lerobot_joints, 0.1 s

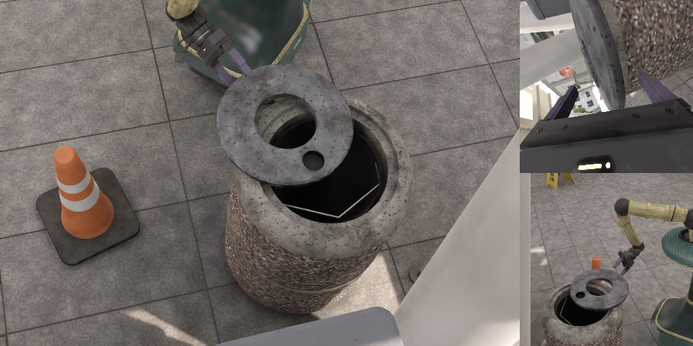R joints -17 79 -13 125 -62 -92 -106, 411 219 682, 22 91 -35, -8 -34 -94, 107. Torso joints 605. Camera 1252 636 2164, -40 -15 -91, -51 86 8
{"j1.pos": -16.7, "j2.pos": 79.0, "j3.pos": -13.0, "j4.pos": 125.2, "j5.pos": -62.4, "j6.pos": -91.7, "j7.pos": -105.6, "grip.pos": 98, "t1.pos": 604.6}

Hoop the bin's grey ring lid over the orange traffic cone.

{"j1.pos": -13.5, "j2.pos": 85.1, "j3.pos": -9.8, "j4.pos": 119.5, "j5.pos": -65.5, "j6.pos": -98.2, "j7.pos": -107.9, "grip.pos": 61, "t1.pos": 604.6}
